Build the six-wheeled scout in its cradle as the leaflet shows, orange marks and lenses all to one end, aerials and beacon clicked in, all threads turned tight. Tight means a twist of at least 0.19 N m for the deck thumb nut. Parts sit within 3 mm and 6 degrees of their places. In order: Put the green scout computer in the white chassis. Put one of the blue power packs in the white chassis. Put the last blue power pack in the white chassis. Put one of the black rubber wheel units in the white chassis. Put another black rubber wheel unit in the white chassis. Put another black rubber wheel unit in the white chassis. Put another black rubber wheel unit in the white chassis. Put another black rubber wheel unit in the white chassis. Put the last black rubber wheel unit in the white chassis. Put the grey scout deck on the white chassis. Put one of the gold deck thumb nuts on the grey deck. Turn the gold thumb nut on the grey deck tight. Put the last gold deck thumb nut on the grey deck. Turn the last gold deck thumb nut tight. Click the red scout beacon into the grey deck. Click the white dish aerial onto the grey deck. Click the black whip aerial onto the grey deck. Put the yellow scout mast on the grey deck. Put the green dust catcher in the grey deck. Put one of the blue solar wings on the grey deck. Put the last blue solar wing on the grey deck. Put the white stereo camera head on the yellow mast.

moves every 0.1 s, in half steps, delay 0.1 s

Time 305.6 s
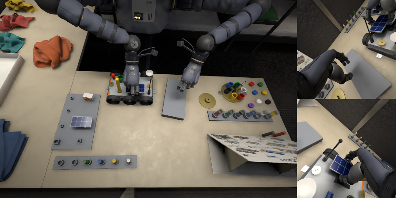C564 R494660345499600499499499400051t515512625i524578626m507579625r490543556l478542551e424572377 L555654348499600500542500591033t515477624i524430625m506430625r490460566l479461560e631587414

hold
hold
R498506501
R498510501
R500512500
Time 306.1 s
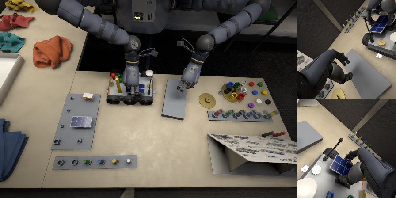C564 R494661345499600500499500400051t515512625i524578626m507579625r490543556l478542551e424573377 L555654348499600500542500591033t515477624i524430625m506430625r490460566l479461560e631587414

R500510500
hold
hold
R500500500
hold
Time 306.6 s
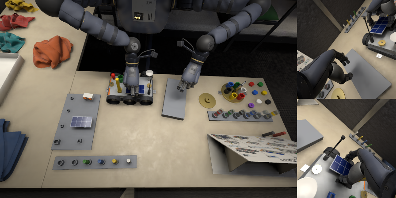C564 R494662345499600499499499400051t515512625i524578626m507579625r490543556l478542551e424574376 L555654348499600500542500591033t515477624i524430625m506430625r490460566l479461560e631587414

hold
R500498500t501509499i499495499m500495499
Rt500503500i500498500m500498500
Rt500499500i500501500m500501500
R500496500t500498500i500502500m500503500
R500484500t500497500i500504500m500504500
